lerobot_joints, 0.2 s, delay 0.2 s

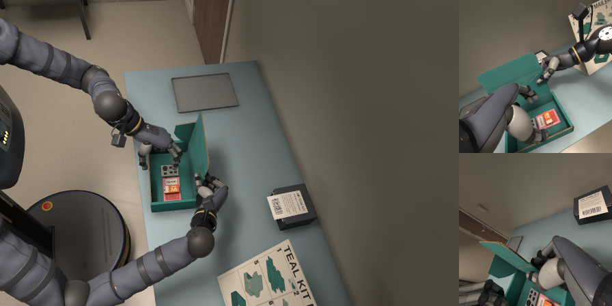R joints 26 30 -17 86 90 -62 31, 572 -126 1018, -23 93 -30, 96 16 -23, 2, tips 16 28 124, 22 45 124, 5 46 125, -11 48 120, -28 49 109. L joints 43 7 -55 117 19 -99 69, 454 -82 1040, -4 -31 -95, -100 8 2, 64, tips 15 -7 125, 24 -86 126, 7 -86 125, -10 -40 66, -21 -39 60. Torso joints 778. Camera 429 -511 1873, 24 45 -86, 96 -25 14
{"right_j1.pos": 26.3, "right_j2.pos": 30.2, "right_j3.pos": -17.0, "right_j4.pos": 86.4, "right_j5.pos": 90.0, "right_j6.pos": -62.3, "right_j7.pos": 31.3, "right_grip.pos": 2, "right_thumb_x.pos": 15.7, "right_thumb_y.pos": 28.5, "right_thumb_z.pos": 124.2, "right_index_x.pos": 21.6, "right_index_y.pos": 45.0, "right_index_z.pos": 123.8, "right_middle_x.pos": 4.8, "right_middle_y.pos": 45.7, "right_middle_z.pos": 124.8, "right_ring_x.pos": -11.4, "right_ring_y.pos": 48.0, "right_ring_z.pos": 119.5, "right_little_x.pos": -27.6, "right_little_y.pos": 48.7, "right_little_z.pos": 109.0, "left_j1.pos": 42.6, "left_j2.pos": 6.9, "left_j3.pos": -55.0, "left_j4.pos": 116.7, "left_j5.pos": 18.7, "left_j6.pos": -99.4, "left_j7.pos": 68.9, "left_grip.pos": 67, "left_thumb_x.pos": 15.1, "left_thumb_y.pos": -7.1, "left_thumb_z.pos": 124.5, "left_index_x.pos": 24.1, "left_index_y.pos": -86.5, "left_index_z.pos": 125.8, "left_middle_x.pos": 6.6, "left_middle_y.pos": -86.2, "left_middle_z.pos": 125.0, "left_ring_x.pos": -9.6, "left_ring_y.pos": -40.2, "left_ring_z.pos": 65.7, "left_little_x.pos": -21.3, "left_little_y.pos": -39.3, "left_little_z.pos": 60.0, "t1.pos": 777.9}

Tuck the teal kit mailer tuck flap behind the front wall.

{"right_j1.pos": 26.2, "right_j2.pos": 30.1, "right_j3.pos": -17.2, "right_j4.pos": 86.0, "right_j5.pos": 90.0, "right_j6.pos": -62.4, "right_j7.pos": 30.7, "right_grip.pos": 0, "right_thumb_x.pos": 11.7, "right_thumb_y.pos": 61.6, "right_thumb_z.pos": 110.1, "right_index_x.pos": 18.9, "right_index_y.pos": 32.7, "right_index_z.pos": 116.9, "right_middle_x.pos": 5.7, "right_middle_y.pos": 34.0, "right_middle_z.pos": 116.9, "right_ring_x.pos": -11.4, "right_ring_y.pos": 48.1, "right_ring_z.pos": 119.5, "right_little_x.pos": -27.5, "right_little_y.pos": 49.0, "right_little_z.pos": 108.9, "left_j1.pos": 66.9, "left_j2.pos": 7.8, "left_j3.pos": -59.3, "left_j4.pos": 107.0, "left_j5.pos": 38.7, "left_j6.pos": -102.2, "left_j7.pos": 74.6, "left_grip.pos": 67, "left_thumb_x.pos": 15.3, "left_thumb_y.pos": -7.6, "left_thumb_z.pos": 124.5, "left_index_x.pos": 24.2, "left_index_y.pos": -86.5, "left_index_z.pos": 125.8, "left_middle_x.pos": 6.6, "left_middle_y.pos": -86.4, "left_middle_z.pos": 125.0, "left_ring_x.pos": -9.6, "left_ring_y.pos": -40.2, "left_ring_z.pos": 65.7, "left_little_x.pos": -21.0, "left_little_y.pos": -39.0, "left_little_z.pos": 60.7, "t1.pos": 777.2}
